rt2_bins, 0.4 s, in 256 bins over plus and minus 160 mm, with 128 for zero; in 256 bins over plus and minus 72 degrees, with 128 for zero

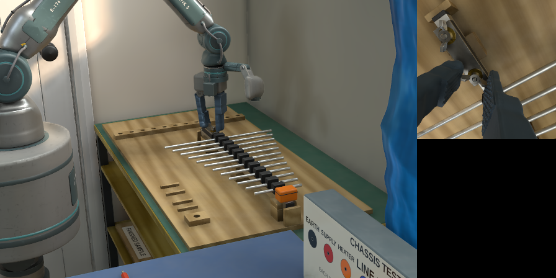R 578 52 96, 1 1 -100, 75 -66 0, 30. Base. Camera 177 -1748 707, 19 92 -33, 97 -22 -5

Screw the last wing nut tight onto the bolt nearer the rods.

0 124 126 128 128 128 88 196 128 128 128
